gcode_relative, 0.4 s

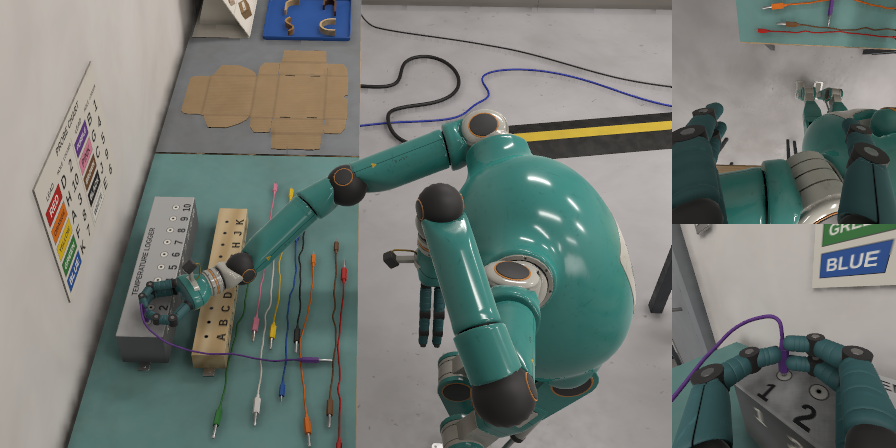R 792 135 121, 80 60 2, 60 -80 2, 2, tips 0 -11 130, 12 7 131, -12 9 131. L 223 290 350, 0 0 -100, 0 -100 0, 126, tips 0 75 145, 12 -74 147, -12 -74 147. Base. Camera 348 1256 1449, 3 -73 -69, -100 -4 0

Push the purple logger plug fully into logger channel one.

T1 G91 G1 X-0.3 Y0.0 Z-12.1 A0.0 B0.0 C0.0 S0.0
